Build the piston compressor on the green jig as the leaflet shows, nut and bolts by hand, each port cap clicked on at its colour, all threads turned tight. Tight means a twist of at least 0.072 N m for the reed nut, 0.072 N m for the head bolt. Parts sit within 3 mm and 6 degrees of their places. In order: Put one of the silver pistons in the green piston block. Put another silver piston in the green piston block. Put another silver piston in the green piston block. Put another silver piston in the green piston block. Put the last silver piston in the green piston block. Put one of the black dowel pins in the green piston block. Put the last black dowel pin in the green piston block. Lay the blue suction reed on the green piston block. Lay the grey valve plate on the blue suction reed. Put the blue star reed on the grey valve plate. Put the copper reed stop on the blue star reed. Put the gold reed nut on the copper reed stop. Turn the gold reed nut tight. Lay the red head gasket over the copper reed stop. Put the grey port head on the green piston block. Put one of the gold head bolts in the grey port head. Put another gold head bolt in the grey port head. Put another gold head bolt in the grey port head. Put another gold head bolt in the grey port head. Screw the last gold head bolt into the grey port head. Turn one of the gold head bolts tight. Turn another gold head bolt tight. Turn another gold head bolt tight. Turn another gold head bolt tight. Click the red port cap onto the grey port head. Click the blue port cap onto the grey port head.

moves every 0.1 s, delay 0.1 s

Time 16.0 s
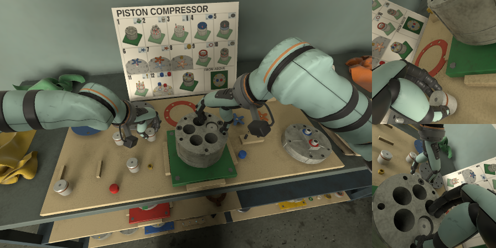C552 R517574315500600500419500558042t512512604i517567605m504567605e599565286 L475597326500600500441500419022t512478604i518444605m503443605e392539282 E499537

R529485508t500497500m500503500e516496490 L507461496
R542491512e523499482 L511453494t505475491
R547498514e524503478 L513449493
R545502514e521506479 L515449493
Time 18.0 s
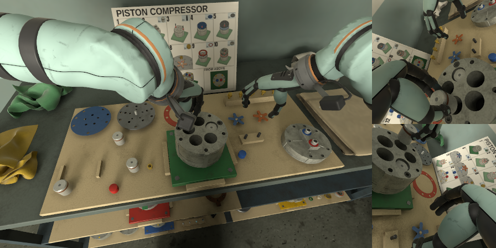C552 R546571325500600500419500559050t513508604i517571605m503571605e614565273 L502566313500600500441500419022t513478604i518444605m503443604e414517292 E499537

Rm500499500
Rt500496501i499505501m500491498
Rt500489501i498512501m501473483
Rt500485499i496515499m501468467
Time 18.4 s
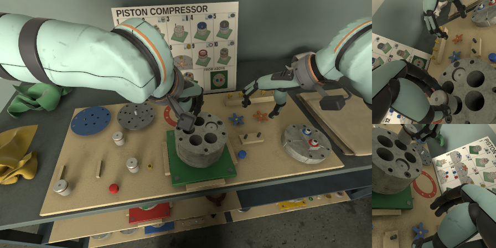C552 R546571325500600500419500559052t513505605i517574606m504565604e614565273 L502566313500600500441500419022t513478604i518444605m503443604e414517292 E499537

Rt500486498i496512498m501478463
Ri498506498m500492475
Ri499503499m501499490 Lt502475491
Rm501499496
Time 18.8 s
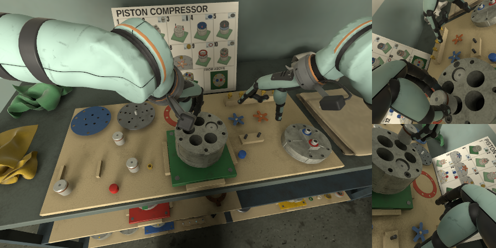C552 R546571325500600500419500559061t513490603i513589604m505537564e614565273 L502566313500600500441500419022t513478604i518444605m503443604e414517292 E499537

hold
L500500499
L501502499
L501503498
